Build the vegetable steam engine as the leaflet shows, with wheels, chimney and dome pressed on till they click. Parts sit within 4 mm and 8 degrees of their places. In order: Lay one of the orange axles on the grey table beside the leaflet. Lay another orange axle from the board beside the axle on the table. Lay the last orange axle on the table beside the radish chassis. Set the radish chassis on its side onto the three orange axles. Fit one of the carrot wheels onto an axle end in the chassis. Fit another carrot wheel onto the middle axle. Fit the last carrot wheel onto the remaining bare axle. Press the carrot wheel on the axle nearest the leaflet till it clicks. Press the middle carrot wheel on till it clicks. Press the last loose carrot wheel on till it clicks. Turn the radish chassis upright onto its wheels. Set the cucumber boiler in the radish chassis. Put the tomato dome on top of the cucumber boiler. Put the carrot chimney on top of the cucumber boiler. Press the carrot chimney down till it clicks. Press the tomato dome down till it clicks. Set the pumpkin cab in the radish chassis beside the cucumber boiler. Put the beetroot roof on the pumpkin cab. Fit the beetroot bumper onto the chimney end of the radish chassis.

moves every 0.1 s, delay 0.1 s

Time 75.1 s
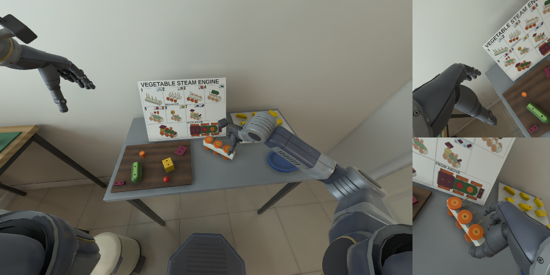C549 R523619345473596488498512599054t514501624i515598623m506544574r490540566l479539560e601594283 L405554337500600500497500400096t515512623i521394624m504394625r487393622l472396602e373556263

R510507513491475510500
R508511512490474509500
R506514509489474507500
R504515505490477505500
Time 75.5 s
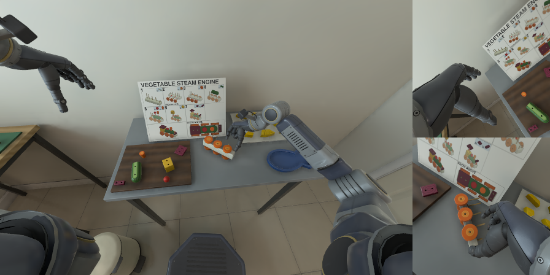C549 R527623349469588463459523588049t515503624i515590626m506544574r490540566l479539560e598593286 L405554337500600500497500400096t515512623i521394624m504394625r487393622l472396602e373556263

R502514502493482504500
R501510499496489502500
R500505498498495501500
hold
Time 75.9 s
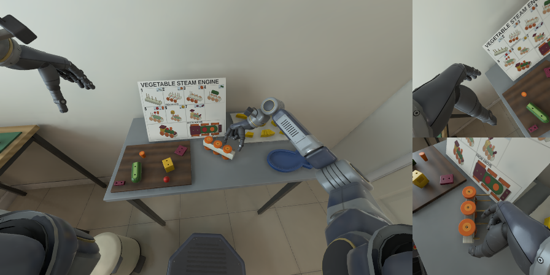C549 R528628350476582448439529574049t515503624i515590626m506544574r490540566l479539560e593593291 L405554337500600500497500400096t515512623i521394624m504394625r487393622l472396602e373556263

hold
hold
R500509497500498499500t500506501i500496500
R498517494500496499500e497503500
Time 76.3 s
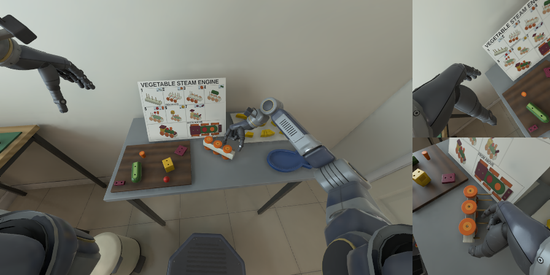C549 R528629350477582447438529573047t515504624i515589626m506544574r490540566l479539560e593593291 L405554337500600500497500400096t515512623i521394624m504394625r487393622l472396602e373556263

R497517492t500505500
R498513492i500496500
R499507494t500502500i500496500
Rt500504500i500496500
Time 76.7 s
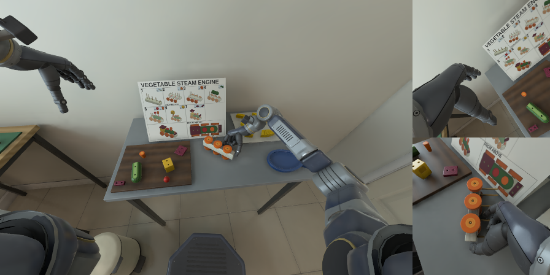C549 R527635347478582447436530571039t515509624i515584626m506544574r490540566l479539560e593596289 L405554337500600500497500400096t515512623i521394624m504394625r487393622l472396602e373556263

Ri500496500
Rt500503500i500496500
Rt500498500i500495500
Rt500498500i500495500
Ri500495500
